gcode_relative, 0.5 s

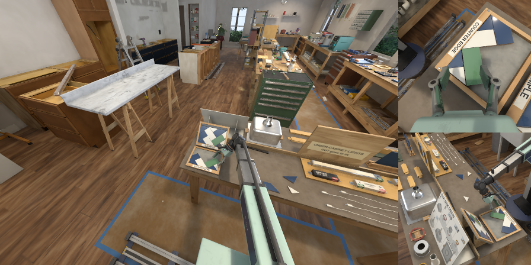R 654 259 871, -38 52 -77, 78 63 4, 65. Base. Camera 35 196 1685, 71 23 -66, 31 -95 0

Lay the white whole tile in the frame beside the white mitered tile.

G91 G1 X-13.3 Y-123.4 Z1.9 A2.8 B2.9 C-16.2 S65.3
